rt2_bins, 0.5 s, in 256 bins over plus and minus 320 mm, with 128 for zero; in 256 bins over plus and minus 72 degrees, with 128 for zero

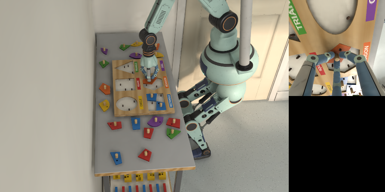R 372 145 785, -5 6 -100, -75 65 8, 15, tips 0 -16 146, 13 8 147, -13 8 147. Base. Camera 568 1567 1952, -9 -74 -67, -99 11 1

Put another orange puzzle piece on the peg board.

0 128 128 132 128 128 128 207 128 126 128 130 129 128 126 129 128 128 128 128
